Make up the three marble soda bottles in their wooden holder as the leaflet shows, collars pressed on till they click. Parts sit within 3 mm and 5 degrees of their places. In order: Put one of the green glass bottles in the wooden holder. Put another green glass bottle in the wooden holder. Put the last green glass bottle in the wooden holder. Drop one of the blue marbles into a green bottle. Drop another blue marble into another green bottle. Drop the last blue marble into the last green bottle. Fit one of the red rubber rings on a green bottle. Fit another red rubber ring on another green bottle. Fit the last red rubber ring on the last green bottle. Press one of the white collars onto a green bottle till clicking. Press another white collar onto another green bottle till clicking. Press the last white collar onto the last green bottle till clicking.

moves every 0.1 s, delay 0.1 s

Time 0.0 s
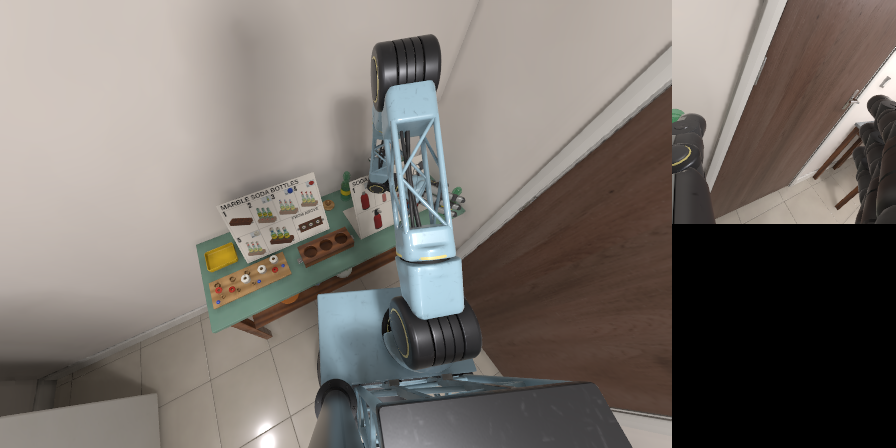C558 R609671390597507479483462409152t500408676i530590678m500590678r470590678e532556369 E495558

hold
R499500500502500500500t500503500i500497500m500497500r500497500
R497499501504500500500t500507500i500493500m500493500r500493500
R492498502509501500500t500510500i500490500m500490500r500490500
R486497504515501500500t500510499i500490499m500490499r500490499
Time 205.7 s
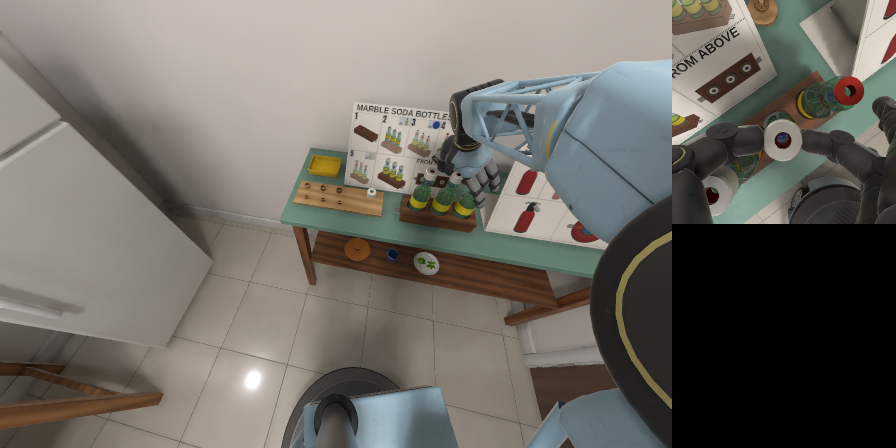C555 R592621375535590527564498423028t500472656i530594676m500524658r470595677e545520250 E583555

hold
hold
R500500499499500500500
R499498498
R500497499
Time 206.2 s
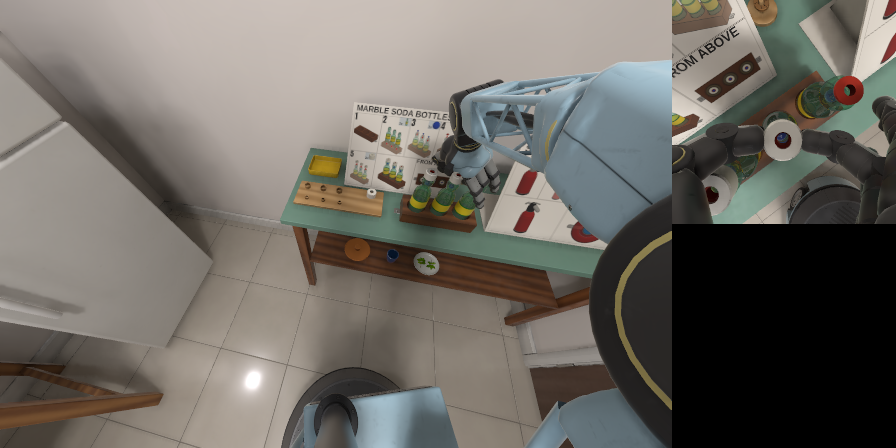C555 R592621374535590526564497423028t500472656i530594676m500523658r470595677e545520250 E583555

hold
hold
hold
R499499499
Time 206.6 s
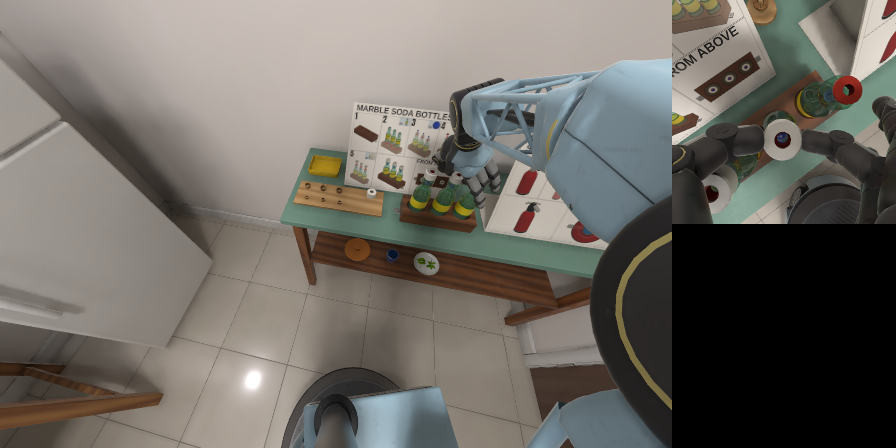C555 R592621374536590526564497423028t500472657i530594676m500523659r470595677e545520250 E583555

R499500499t500514494m500478489
Rt500505498m500492497
R500500500t500499500m500499500
Rm500499500
Rt500499500m500500499
hold
Rt500497500m500502500
Rt500493500i500510495m500507500r500510495
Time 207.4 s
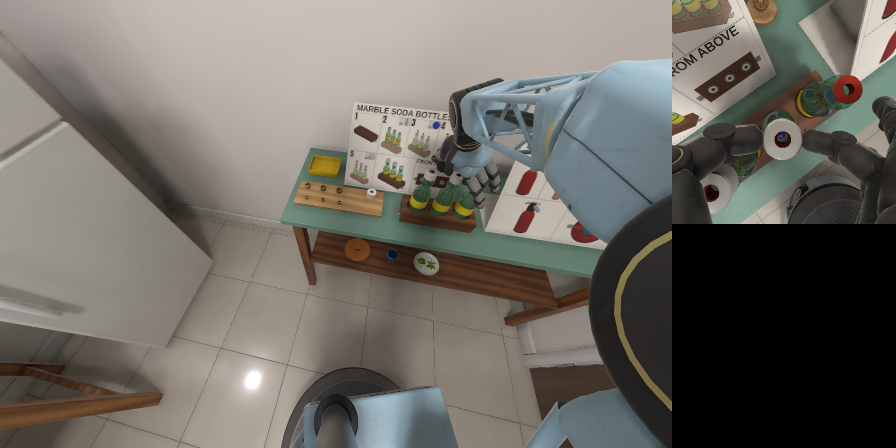C555 R592621374536590526564497423033t500469657i530594676m500526659r470595677e545520250 E583555

Rt500492500i500517491m500509500r500517491
Rt500496501i500517491m500508501r500517490
Rt500500501i500516490m500503501r500514491
Ri500514490m500500501r500510492
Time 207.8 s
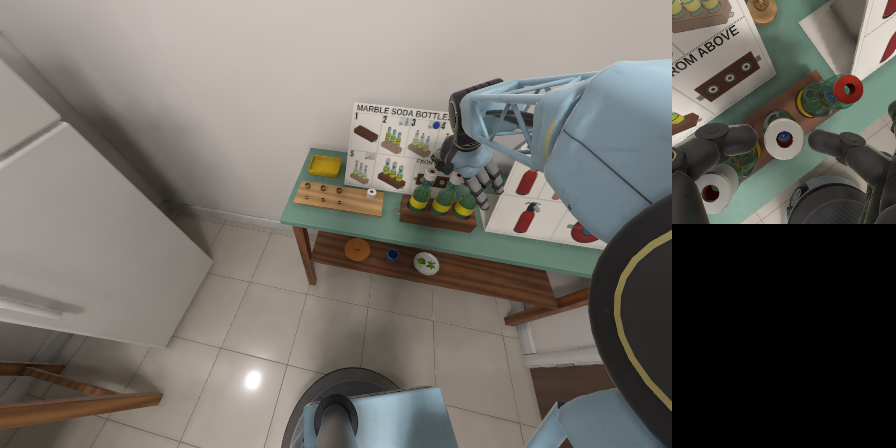C555 R592621374535590526564497423047t500463657i530609669m500534659r470610669e545520250 E583555

Ri500510492m500499500r500510492
Ri500506495r500508493
hold
R500498499i500503497
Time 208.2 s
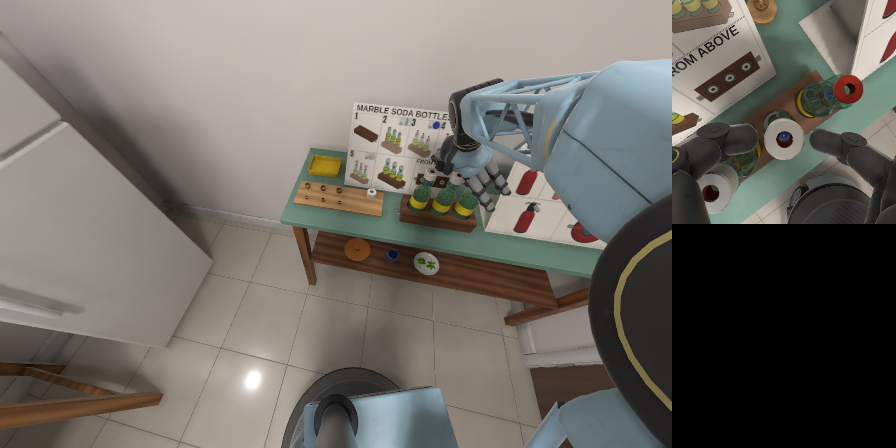C555 R592621374536590526564497423046t500464658i530622659m500534660r470623659e545520250 E583555

R499492500i500502498r500504497
R498485501
R492479504500501500500i500503497r500503498
R484477508500501499500i500503497
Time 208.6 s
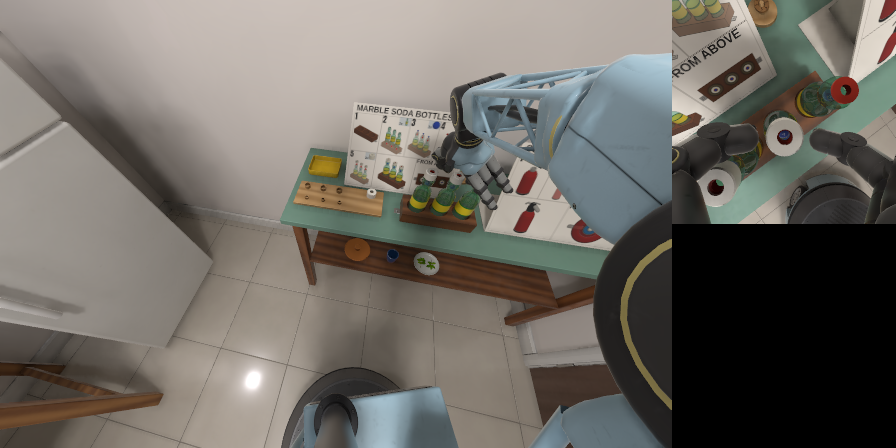C555 R591617375536590526564497423046t500464658i530623659m500534660r470625657e544520249 E583555

R473483513499501498500
R465489518499502498500
R458494522500502498500
R454495523500502497500
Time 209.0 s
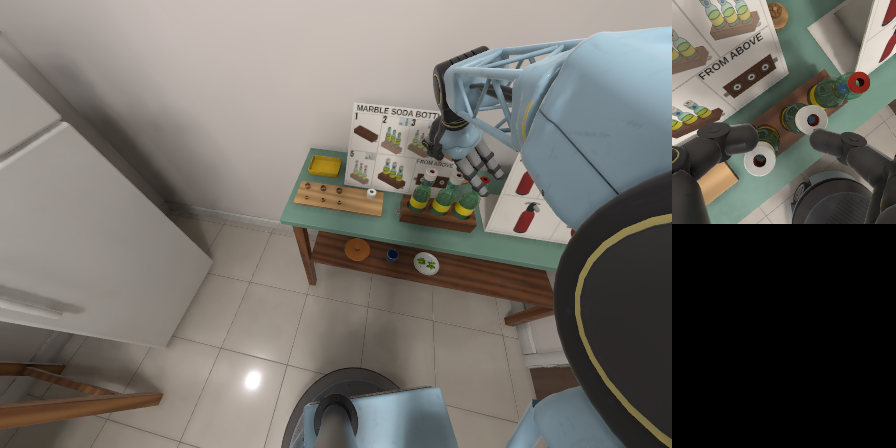C555 R581610380538589524562495422046t500464658i530623659m500534660r470624658e540521252 E583555

R452496521500502497500
R451498521500502497500
R451499519500502497500
R451501518499502498500
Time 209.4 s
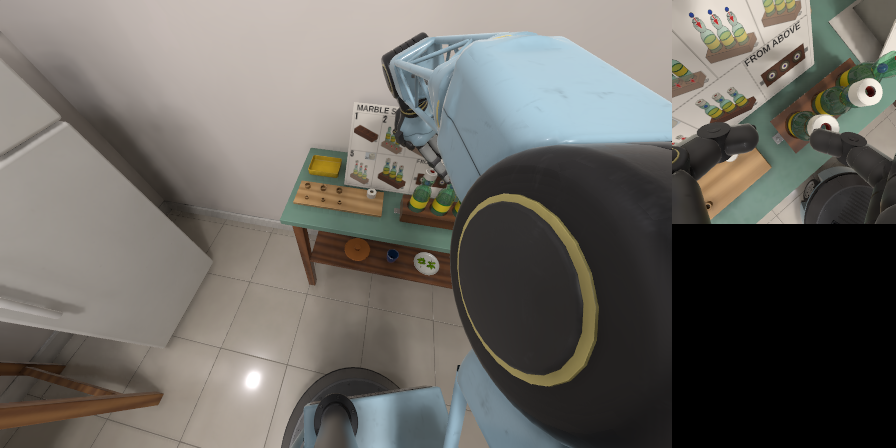C555 R558608391542588523559492419046t500464658i530622659m500534660r470624658e528529262 E583555

R455507515499502498500
R461515513500502498500
R471526509500501498500
R481536506
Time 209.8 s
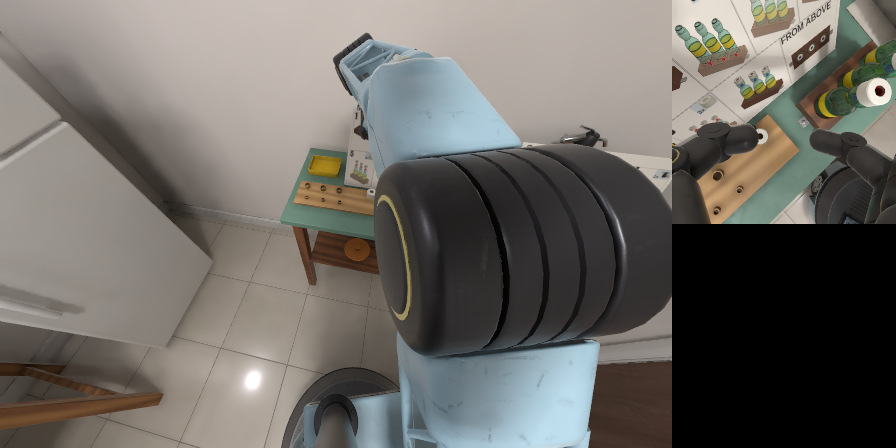C555 R541611396545587520556490418046t500464658i530622659m500534660r470624658e520535268 E583555

R491544503
R496549501501500500500
R499551499
R500549499e498511511
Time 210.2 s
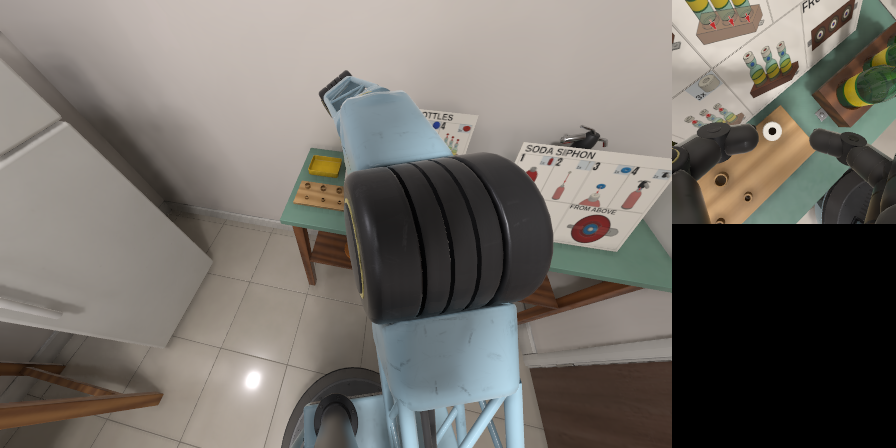C555 R535633398547586520555489417046t500464658i530622659m500534660r470624658e515542274 E583555

R500542499e499511510
R500535499e498510509
R500525499e498508506
R500517499e499505505
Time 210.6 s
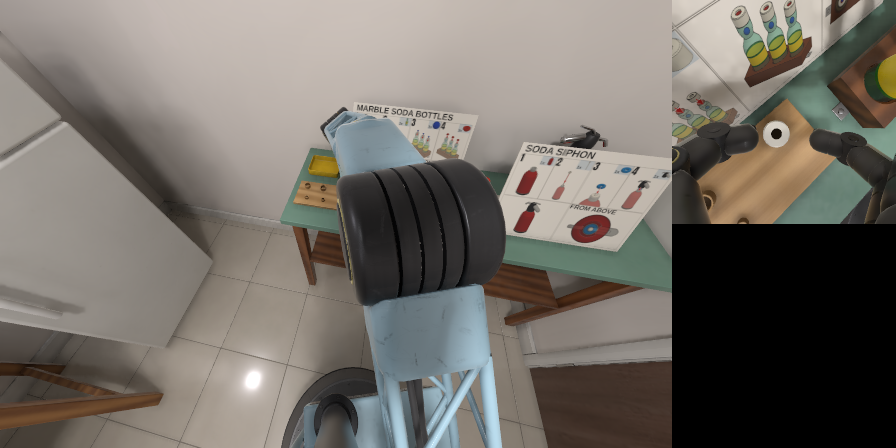C555 R535649398546586520555490417046t500464658i530622659m500534660r470624658e515545278 E583555

R500508499
hold
hold
hold
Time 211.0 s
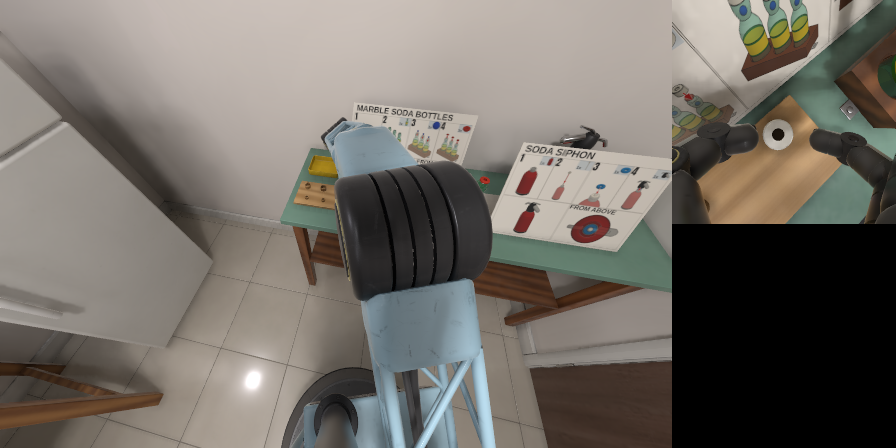C555 R535654398546586521556490418046t500464658i530622659m500534660r470624658e514547279 E583555

hold
R501505500
R501511499
R500514499
R499512500
R500512500
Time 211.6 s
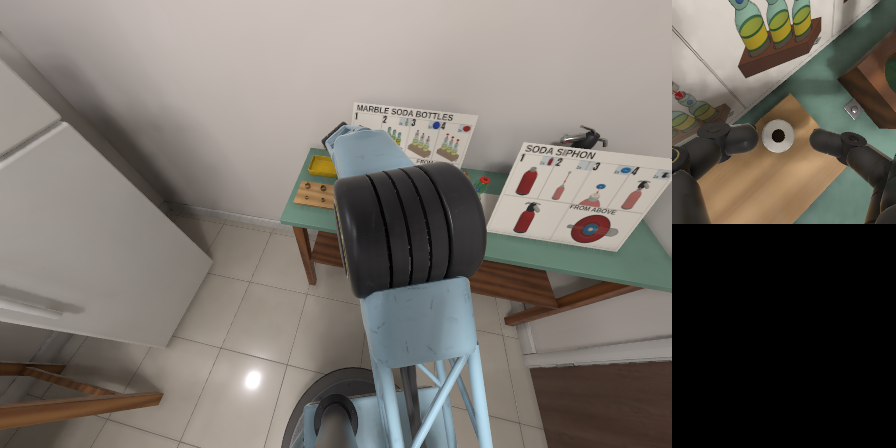C555 R535658398546586521556490418046t500464658i530622659m500534660r470624658e514548280 E583555

R500512500
R500510499
R500509499
R500506499
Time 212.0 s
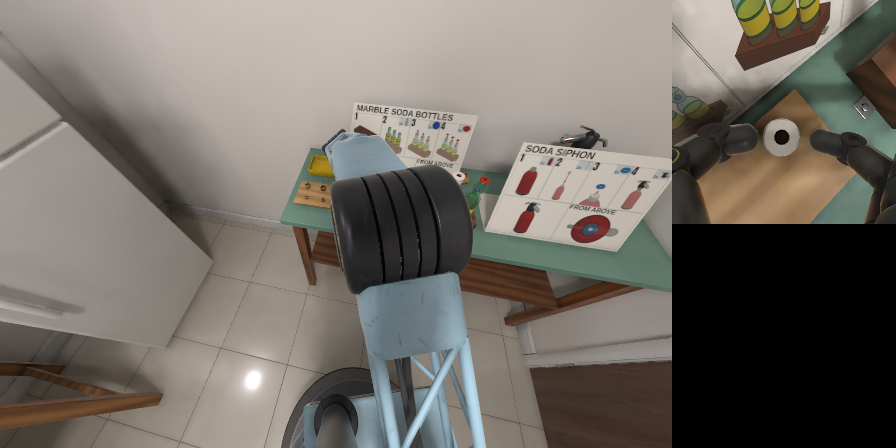C555 R535663398546586521556490418046t500464658i530622659m500534660r470624658e513550281 E583555

hold
hold
Ri500502498m500498500
Rt500503500m500495500
Rm500495500
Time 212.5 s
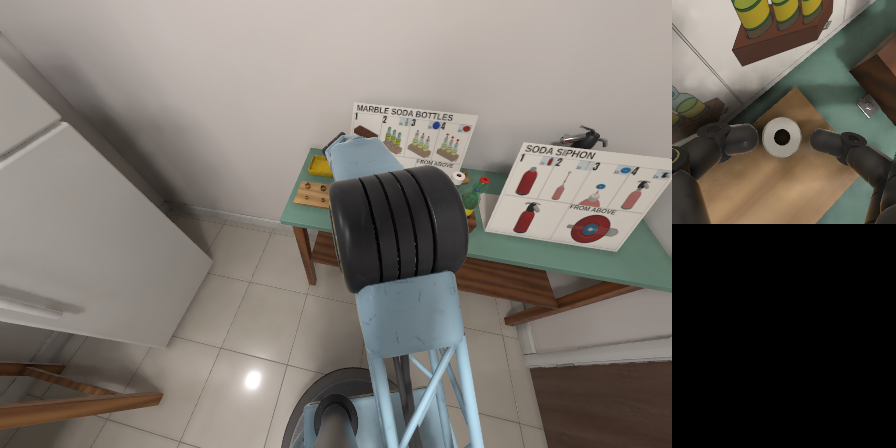C555 R535664398546586521556490418045t500465658i530622659m500533660r470624658e513551282 E583555

Rt500503500m500495500
Rt500505500m500495500
Rt500505500m500495500
Rt500505500m500495500
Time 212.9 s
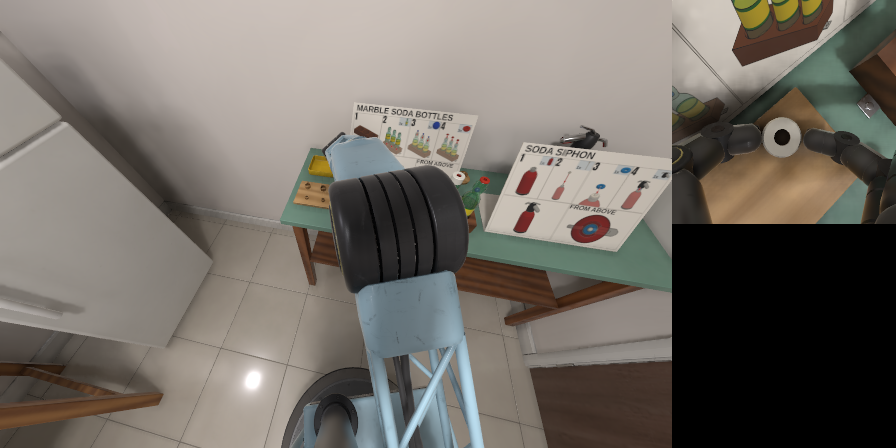C555 R535664398546586521556490418034t500469658i530621660m500527660r470624658e513551282 E583555

Rt500502499m500495498r500501499
Rt500508496i500500499m500484492r500498502
Rt500515492i500496503m500475485r500494505
Rt500517491i500493505m500473484r500491507
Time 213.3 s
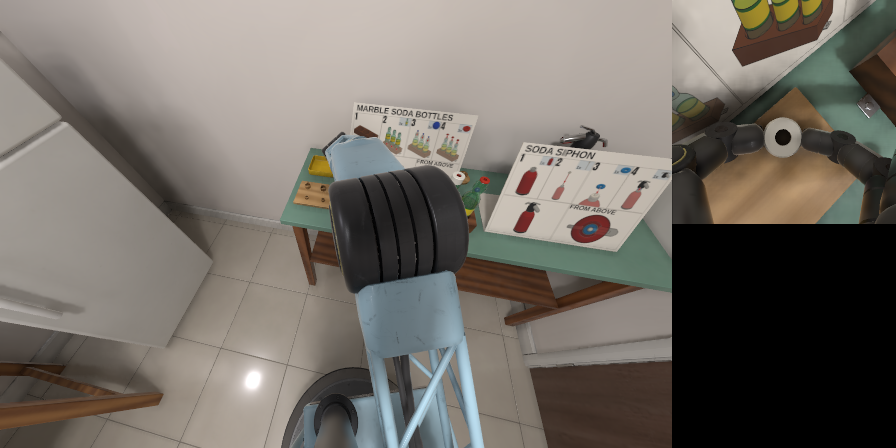C555 R535664398546586521556490418029t500471658i530619662m500524659r470622660e513551282 E583555

Rt500519491i500494504m500472485r500491507
Ri500497502m500473486r500494504
Ri500499500r500498502
Rm500473486
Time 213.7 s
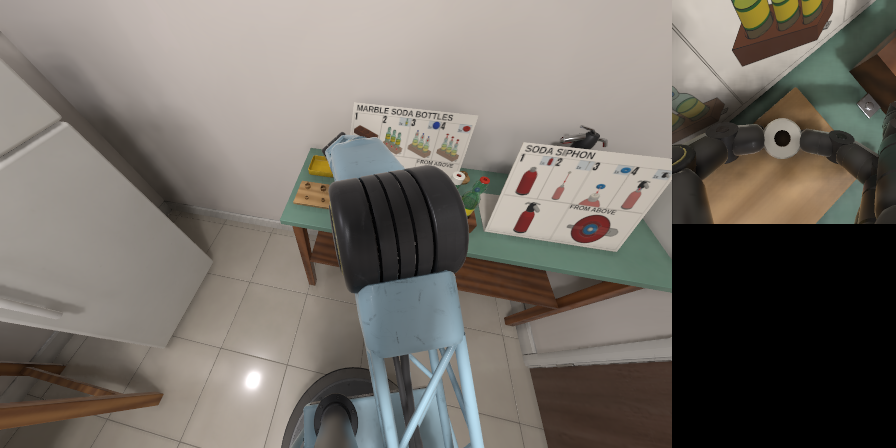C555 R535664398546586521556490418028t500471658i530606671m500523658r470608670e513551282 E583555

R500498500
R500492500i500504497r500499500
R500484500r500497502
R500473500r500495503
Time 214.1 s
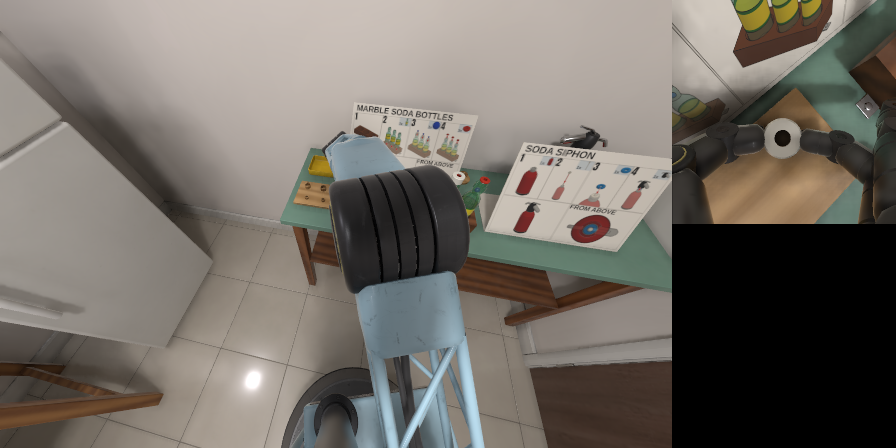C555 R535662398546586521556490418028t500472658i530602674m500523658r470607670e513550281 E583555

R501465499
R502456499
R503451499
R506448498r500498501
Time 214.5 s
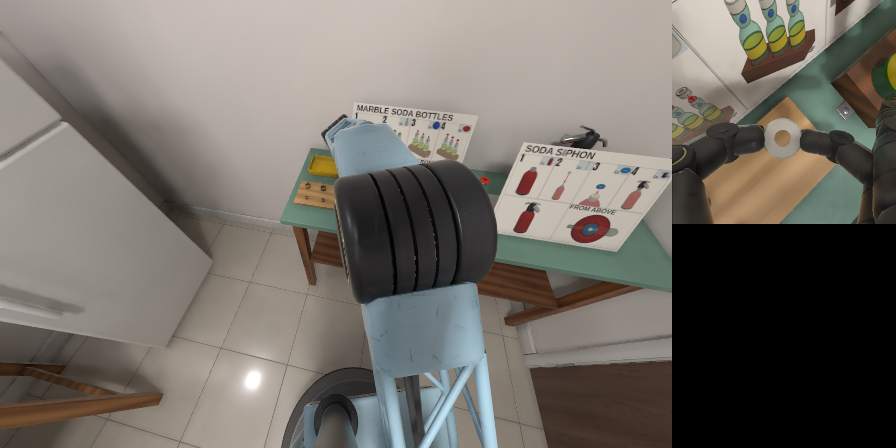C555 R536649398546586521556490418028t500472658i530602674m500523658r470604673e515545277 E583555

R511449495
R518451493
R523454492t500518490r500498501e516483485
R527457490
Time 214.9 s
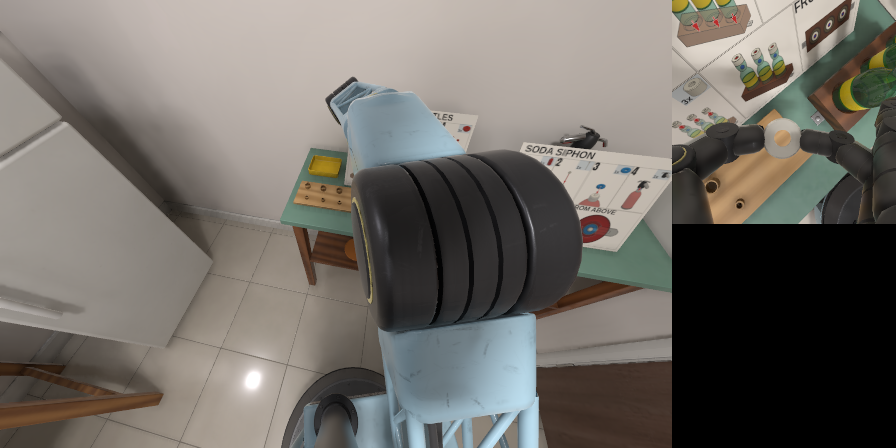C555 R542624396546586521556490418028t500472658i530602674m500523658r470602674e520535269 E583555

R530460488500499500500
R534462486
R538465485m500473487r500498501
R540472483499499500500
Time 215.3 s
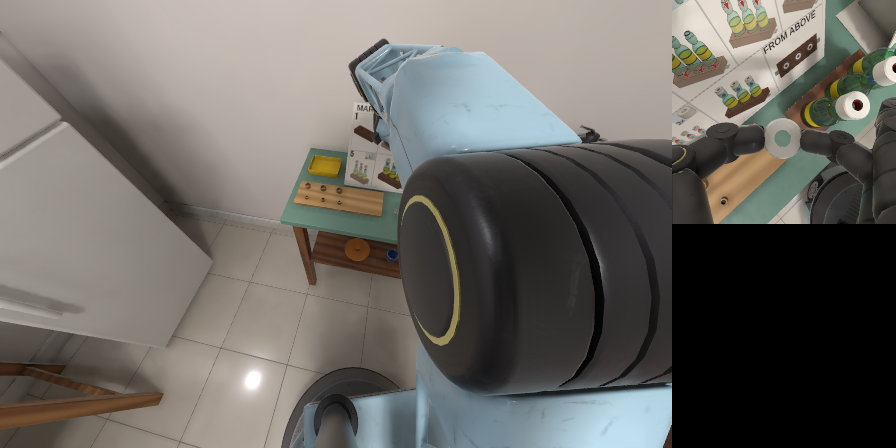C555 R555607390546586522557490418028t500472657i530602674m500523658r470601674e527527260 E583555

R542478481
R545487478
R545496476
R544507475500499500500
